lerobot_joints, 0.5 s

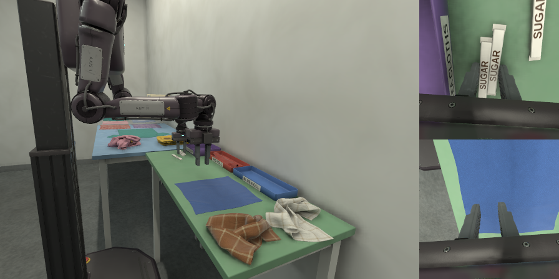R joints -12 -8 16 109 -37 -97 -71, 371 -251 122, 0 0 -100, 100 -1 0, 25. L joints 12 16 -3 65 -51 -69 -42, 468 279 13, 0 0 -100, -100 2 0, 27. Torso joints 871. Base. Camera 60 -936 365, 43 88 -21, 90 -43 3
{"right_j1.pos": -12.3, "right_j2.pos": -8.0, "right_j3.pos": 16.3, "right_j4.pos": 109.4, "right_j5.pos": -36.6, "right_j6.pos": -96.6, "right_j7.pos": -70.9, "right_grip.pos": 23, "left_j1.pos": 11.5, "left_j2.pos": 15.9, "left_j3.pos": -2.9, "left_j4.pos": 65.3, "left_j5.pos": -51.0, "left_j6.pos": -69.0, "left_j7.pos": -42.4, "left_grip.pos": 25, "t1.pos": 870.9, "forward.pos": 0.0, "left.pos": 0.0, "turn_left.pos": 0.0}

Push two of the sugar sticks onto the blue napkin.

{"right_j1.pos": -12.3, "right_j2.pos": -8.0, "right_j3.pos": 16.3, "right_j4.pos": 109.4, "right_j5.pos": -36.6, "right_j6.pos": -96.6, "right_j7.pos": -70.9, "right_grip.pos": 23, "left_j1.pos": 10.3, "left_j2.pos": 13.2, "left_j3.pos": 1.0, "left_j4.pos": 70.6, "left_j5.pos": -56.4, "left_j6.pos": -74.5, "left_j7.pos": -39.1, "left_grip.pos": 22, "t1.pos": 870.9, "forward.pos": 0.0, "left.pos": -0.2, "turn_left.pos": 0.0}
